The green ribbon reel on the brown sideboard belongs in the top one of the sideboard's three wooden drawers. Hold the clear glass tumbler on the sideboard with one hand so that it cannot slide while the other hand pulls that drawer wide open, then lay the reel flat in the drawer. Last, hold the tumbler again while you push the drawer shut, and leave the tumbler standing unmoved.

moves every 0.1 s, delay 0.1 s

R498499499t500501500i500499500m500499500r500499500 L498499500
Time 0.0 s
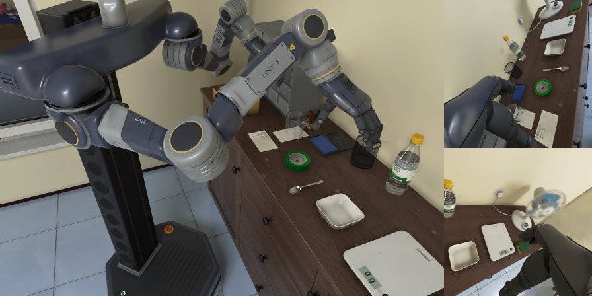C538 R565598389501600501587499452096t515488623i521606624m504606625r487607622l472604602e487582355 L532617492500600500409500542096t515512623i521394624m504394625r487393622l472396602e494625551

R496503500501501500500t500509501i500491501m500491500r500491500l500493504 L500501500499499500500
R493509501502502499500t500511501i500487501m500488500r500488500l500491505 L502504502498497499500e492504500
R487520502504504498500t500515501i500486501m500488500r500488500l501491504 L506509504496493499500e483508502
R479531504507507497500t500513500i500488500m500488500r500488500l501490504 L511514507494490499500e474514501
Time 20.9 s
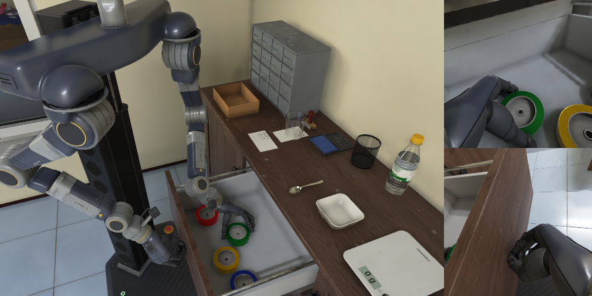C538 R463723403555564554532544416011t523540621i521562624m503570626r487562622l472564609e363635405 L512740429516589458404504472096t515510624i521399626m504396625r488395621l472399604e473663513

L500486500r500499500
L500476501t500501500r500499500
L499467501r500499500
L499458501500499498500r500499500e506494512
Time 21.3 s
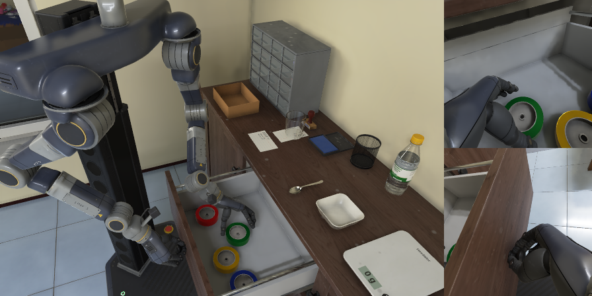C538 R463723403555564554532544416011t523540621i521562624m503570626r487562622l472564609e363635405 L512732429516589458404504472096t515512623i521398625m504393625r488394622l473399604e473662516

L499451502500498497500e506494511
L499447503500497497500e503496509
L498446503500497497500e501497506
L498446503500498497500e501498503
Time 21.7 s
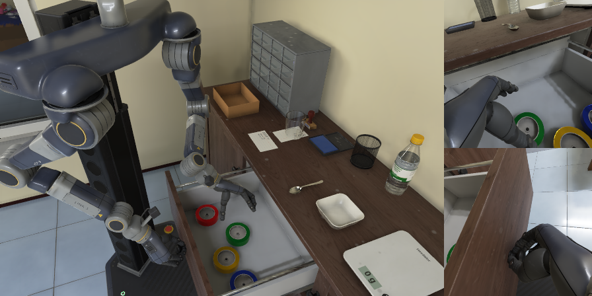C538 R463723403555564554532544416011t523540621i521562624m503570626r487562622l472564609e363635405 L512710431521588458405508469096t515512623i521398625m504393625r487393622l473399604e475659521

L500447503501497497500e500500499
L503448506500496497500e498502496
L508449510500494498500e496503496
L516454516500491499500
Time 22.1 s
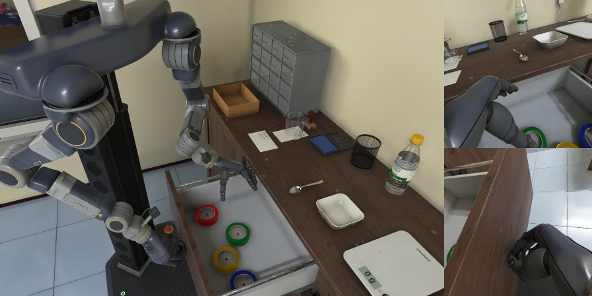C538 R463723403555564554532544416011t523540621i521562624m503570626r487562622l472564609e363635405 L512687433526588460407511464096t515512623i521398625m504393625r487393622l473398604e475659521

L524460522499489500500
L531469527498487500500
L535477530498486501500
L537481532499485502500
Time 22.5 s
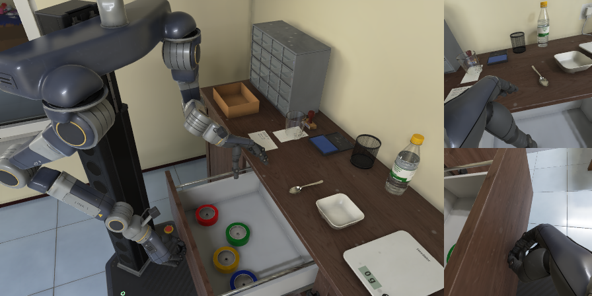C538 R463723403555564554532544416011t523540621i521562624m503570626r487562622l472564609e363635405 L524671444532587463415510448096t515512623i521398625m504393625r487393622l473398604e471660519

L538482532499485502500e487508480
L539483531498485501500e489510470
L539483532498485501500e490512457
L538483533499485502500e493511443
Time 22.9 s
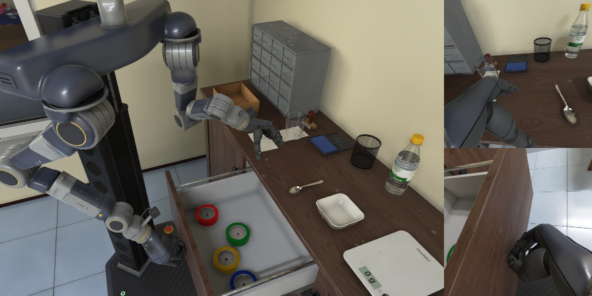C538 R463723403555564554532543416011t523540621i521562624m503570626r487562622l472564609e363635405 L541663459537587469428506430096t515512623i521398625m504393625r487393622l473398603e464664510

Rt503527485r499499499 L536483534499485501500e498506432
L532486537499486501500e504500435
L529488542499488500500
Rr501500500 L523491547499491500500
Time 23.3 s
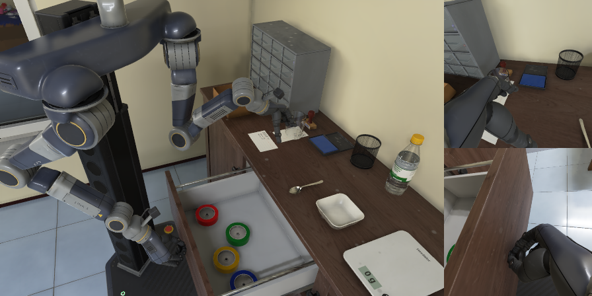C538 R463723403555564554532544416011t524540621i521562624m503570626r487562621l472564609e363635405 L556656475540588475444502417096t515512623i521398625m504393625r488393622l473398603e464667483

L517494550499493499500l499498499
L511497552499496498500
L506500552499498498500l499498499
L503501549499499498500
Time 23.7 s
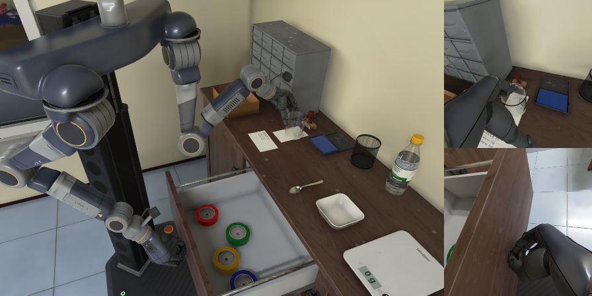C538 R463723403555564554532544416011t524540621i521562624m503570626r488562621l472564609e363635405 L563654498543587476452500413096t515512623i521398625m504393625r487393622l472396603e472664471

L501501544499499498500
L500500532
L500500519
L500500508
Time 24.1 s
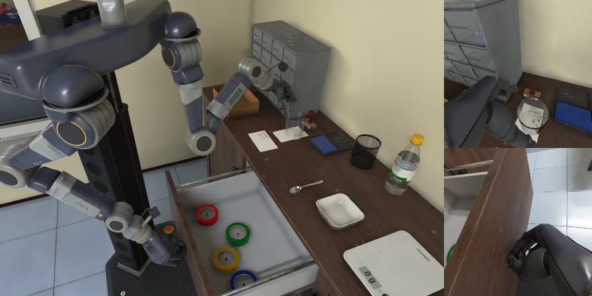C538 R463723403555564554532543416011t524540621i521562624m503570626r488562621l472564609e363635405 L563655515545586475452500412096t515512623i521398625m504393625r487393622l472396602e479663470

hold
L500499499
hold
hold
hold
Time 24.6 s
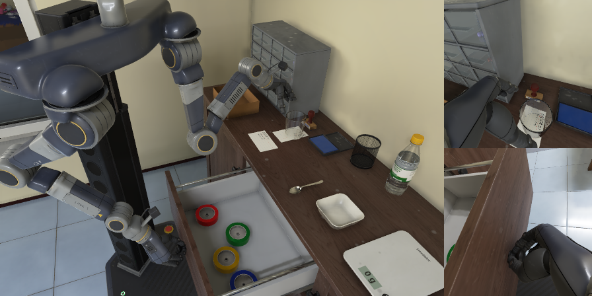C538 R463723403555564554532543416011t524540621i521562624m503570626r488562621l472564609e363635405 L563655516545586476452500412096t515512623i521398625m504393625r487393622l472396602e480663470

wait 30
L500500499
L502505498
L504511497
L509520494
L514528491e482505509
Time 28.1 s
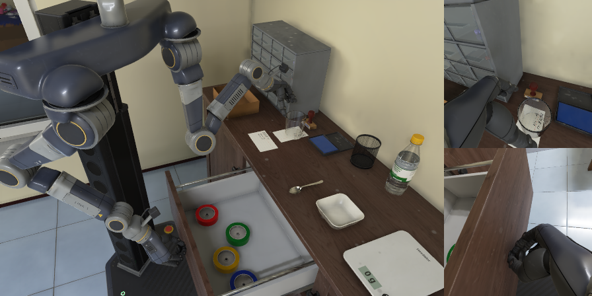C538 R463723403555564554532543416011t524540621i521562624m503570626r488562621l472564609e363635405 L565658516545586476452500412096t515512623i521397625m504393625r487393622l472396602e478664471

L514528492
L511524493t500491501i500502500m500505500r500504500l500503502
L508518494t500483501i500510500m500512500r500512500l501509505
L506512496t500485501m500512500
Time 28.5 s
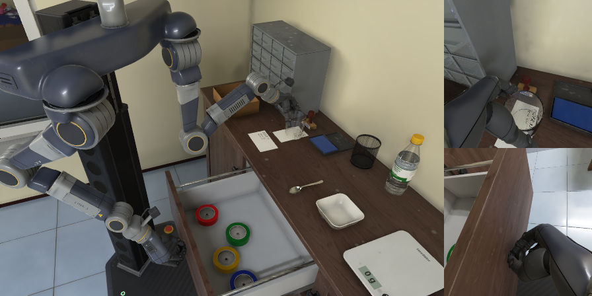C538 R463723403555564554532543416011t524540621i521562624m503570626r488562621l472564609e363635405 L570669512545586476452500412096t515510623i521399626m504394625r488394622l472396603e472665475

L503506497t500494500i501494498m500512500r500511500l501509504
Lt500493500i500498499m500502500r500504500l500503502
Lt501479499i500509501m500505500r500505500l500504502
Lt502467496i500520501m500507500
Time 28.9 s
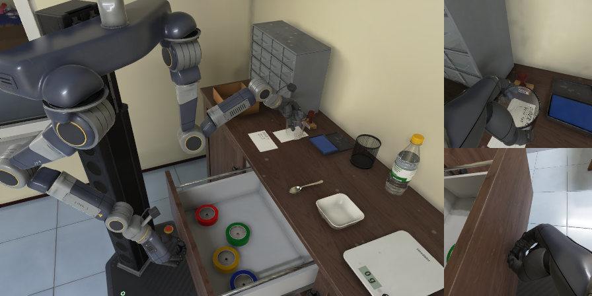C538 R463723403555564554532543416011t524540621i521562624m503570626r488562621l472564609e363635405 L572673511545586476452500412077t515496624i521400625m504408625r488408622l473407608e471666476

Lt501469496i500516501m500509500
Lt501474497i500512501m500509500r500503500l500502501
Lt500480499i500507501m500506500
Lt500486499i500504501m501504500
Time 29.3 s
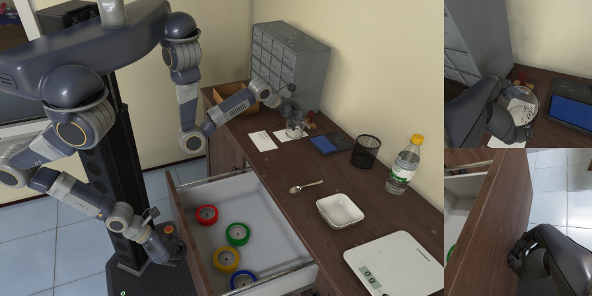C538 R463723403555564554532543416011t524540621i521562624m503570626r488562621l472564609e363635405 L572673511545586475452500412069t516492625i521408626m504408625r488412622l473410609e471666476

Lt500489500i500503501m501503500
Rt504527486m501484494r499500500 L500499500t499491500i500502500
Lm500504500
Lt500486499i500505500m500505500
Rt503527485r501500500 Lt500483499i500506501m500506500
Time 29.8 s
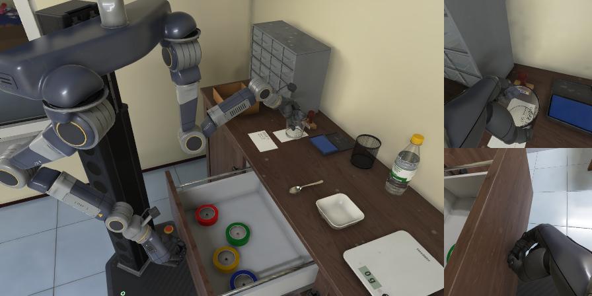C538 R463723403555564554532543416011t524540621i521562624m502569626r487562621l472564609e363635405 L572673511545586475453500412070t515493625i521408625m504408625r488412622l473411609e471666476

hold
Lt500486499i500505501m500505500
L500498501t500487499i500504500
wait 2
Lt501489500i500503501m500504500r500501500
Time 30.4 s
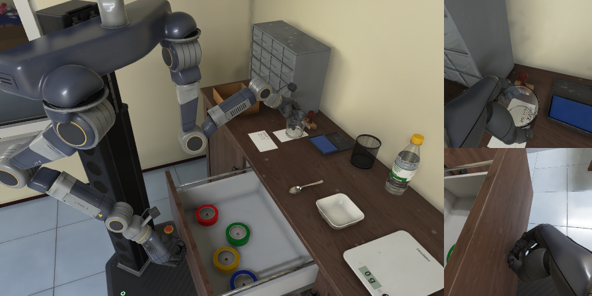C538 R463723403555564554532543416011t524540621i521562624m502569626r488562621l472564609e363635405 L572673512545586475453500412069t515493624i521408625m504408625r488412622l473411609e471665475

Lt501491500i500502501m500503500
R503501500 L500500500t501493500i500501501m500502500
R508501502 L501502500t501491500i500503500m500504500
R520501506 L501502500t501486499i499506500m500505499
R536501512t498529484m502485494e520523509 Lt501483499i499508501m500506500r500501500
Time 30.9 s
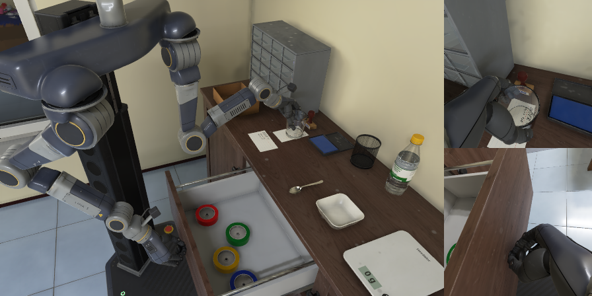C538 R463723403555564553531544416010t523540620i521561624m502569626r488562621l472564609e363635405 L572673512545586476452500412070t516493624i521407625m504408625r488413622l473411609e471665475

R551501517t499531483i499480492m502483494r500498500l500497500 L502502500t500484499i500505501
R559501520 L503502501t500487500i500504501m500504500
R559501521 Lt500489500
R556502520 L503502501i500503501
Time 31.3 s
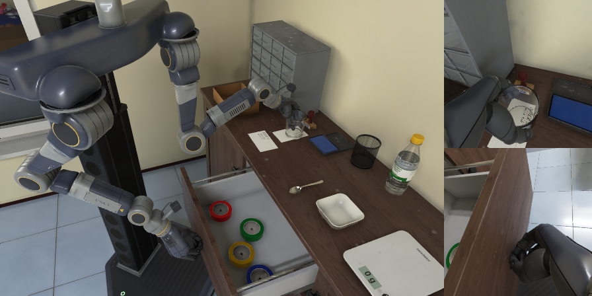C538 R480723409555564553530544415010t520540620i519561623m502569626r487563622l472562609e372644410 L572673512545586476453500412070t516493625i521407626m504408625r487413622l473411609e471666475

R555502519 Lt500487499i500504500r500501500
R554502519e540526498 L502502499t500484499i500505500m501505500
R554502519e541525491 Lt500482499i500506501r500502500
R554502519 Lt499485499i500505501
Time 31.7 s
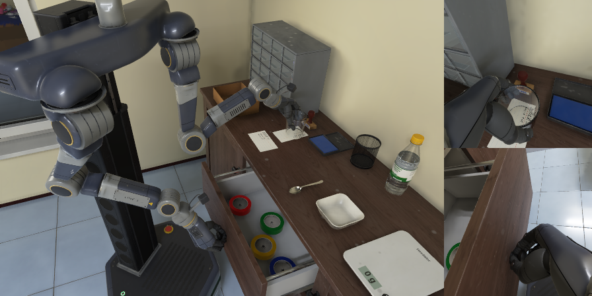C538 R500722416555565553530544415010t519541620i518561623m502569626r487562622l472561609e387654414 L572673512545586475453500412069t516493624i521407625m504408625r487413622l473411609e472666475

R554502519501499498500 Lt499488500i500504501m500503500r500501500
R554501519 Lt499489500m500504500
R551501518
R545503515e567512429 Lt499487499
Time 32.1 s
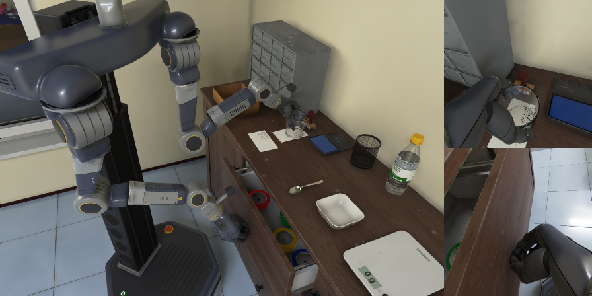C538 R520722424555565553529544415010t519541620i518561623m502569627r487562622l472561609e405664406 L572673511545586476453500412070t516493625i521407626m504408625r487413622l473411609e471665475

R536502512e563502439 Lt499484499i500506501m500505500
R529502509
R524502507 L502502501
R521502507 Lt499485499i500506500
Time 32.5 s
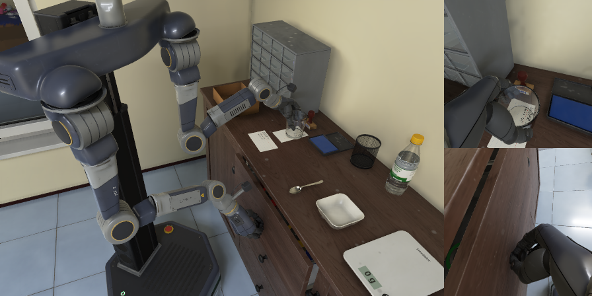C538 R531722428555564553530544415009t519541620i518561623m502569627r487562622l472561609e428666384 L572673511545586476452500412070t516493624i521407626m504408625r487413622l473411609e471665475

R521502506 Lt499486499i500505500
R522502506
R521502506 Lt499488500i500503501
R520502506 Lt499490500i500502501m500503500
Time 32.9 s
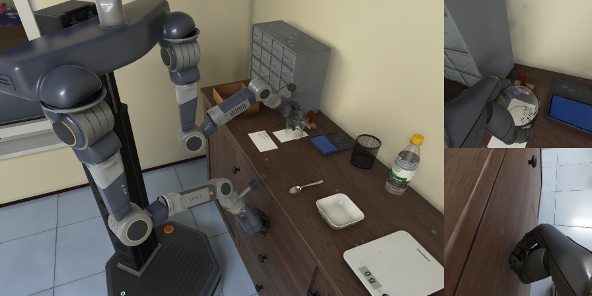C538 R536722430555564553530544415009t519541620i518560623m502569627r487562622l472561609e438664381 L572673511545586475452500412069t516493624i521408625m504408625r487413622l473411609e472665475

R517502505 L503502501t498492500m500502500
Lt498489500m500504500
L502503500t499485499i500506500
Lt499482499i500507501m500506500
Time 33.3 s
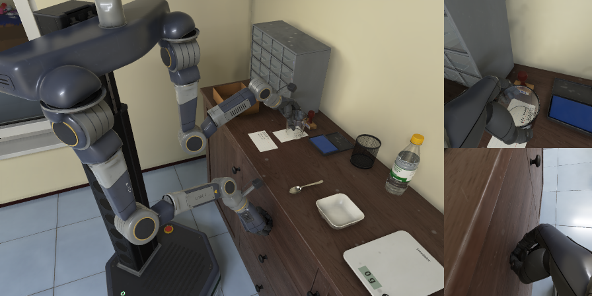C538 R539722431555565553530544415009t519541620i518560623m502569627r487562622l472561609e443663381 L572673512545586475452500412070t515493625i521407626m504408625r487413622l473411609e472665475

Lr500502500
R506502501t500516493i501490497m501491497r500498500 L502501500t499485499i500505501
R498502498t501500500i500499500m500499500r500499500 L500499500t499487499i500505500m501505499
R494502497t500498500i500501500m500501500r500501500l500502500 L500498500t499493500i500502500m500502500r500501500
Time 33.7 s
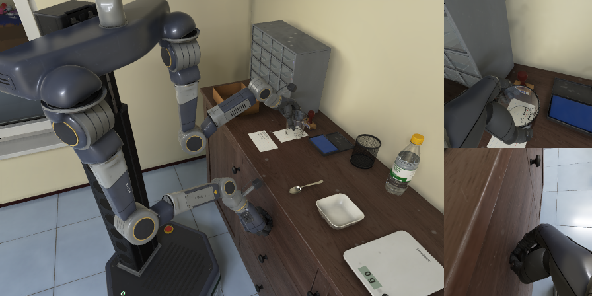C538 R538722431555564553530544415010t519540620i518561623m502569627r487563623l472561609e442663381 L573673511545586475453500412070t515493624i521407626m504409625r487413622l473411609e472665475

Rt499498500i499503500m500503500r500503499l500503500 L499498501t500499500i500499500m500499500r500499500
Rt499497500i499504500m500504499r500505499l500505500 Lt500501500i500497500m500498500r500498500l500499500
Rt497489502i500509501m500507499r500511500l500510500 L498498500t500502500i500497500m500497500r500497500l500497499
Rt495479503i501517501m501508499r501512500l501514500 Lt500503500i500496500m500496500r500496500l500496499
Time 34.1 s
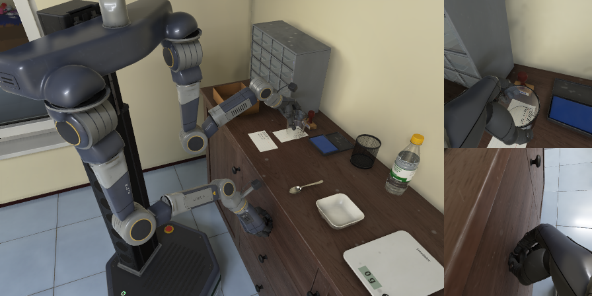C538 R538723430556564554531544416018t521536620i518565624m502573626r487567622l472565609e439664381 L573673512545586475452500412073t515495624i521405625m504407625r487412622l473411609e472666475

Rt492476503i503517501m502505499r501510500l500513500 Lt500511500i500496501m500492500r500489500l500492497
R496497498t493480502i503507501l500509500 Lt500517498i500490498m500488500r500484500l500491496
R495493496t498494501i502499501m501500500 Li500491498m500491500l500492496
R488488489t500502500 L498497500t500507499r500492499l499492496
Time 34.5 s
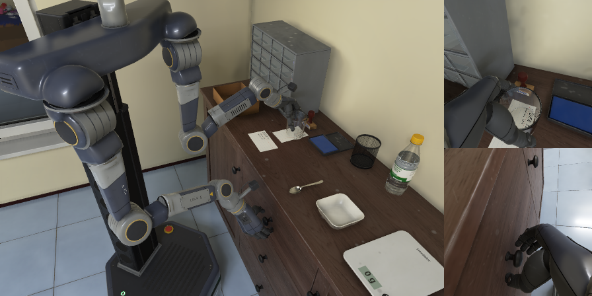C538 R536722429556563554531544416055t514510624i521581625m504579625r488578622l472580610e437665381 L573672512545586476452500412096t515508624i521397625m504396626r487398622l473403606e472665475

R478481482t501506500m500499500 L496492501i500496499
R473474480 L492485503i500499500
R471473479 L489478505i500501500
R470477478 L488473506
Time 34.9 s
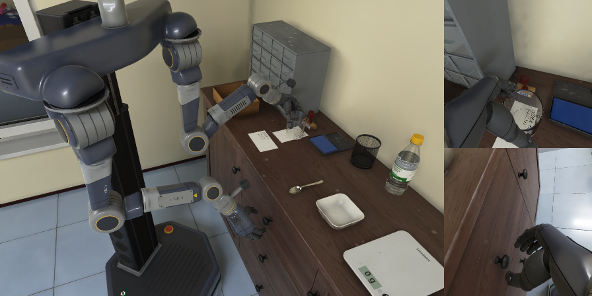C538 R527713421556563554531545416048t514515624i521578626m504578625r488578622l472581610e417667393 L571668513545586476453500412096t515512623i521393624m504394625r487393621l472396603e473665474

R468479477 L490464505
R469481477 L492457504
R476485482 L497457501
R485491490 L501463498
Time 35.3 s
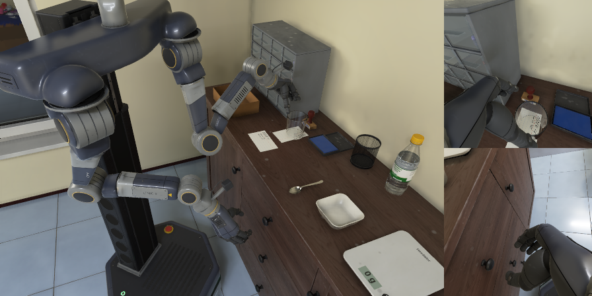C538 R514704411556563554531544416048t515516624i521578626m504578625r488578622l472581610e400660413 L567652515545586476453500412096t515512623i521398626m504394625r487393621l472396602e485661467

R493496496 L502473498
L501484499
L500492500
hold
